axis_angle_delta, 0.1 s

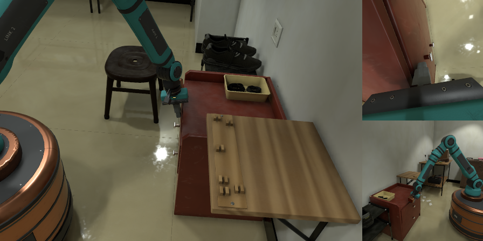R 713 380 411, 24 -1 -97, -97 0 -24, 0. Base. Camera 691 -646 1209, 3 78 -63, 100 3 8

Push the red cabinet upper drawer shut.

position: 0.2 0.0 0.0; rotation: 0.56 -0.80 0.21 0.1
base: 0.0 0.0 0.0
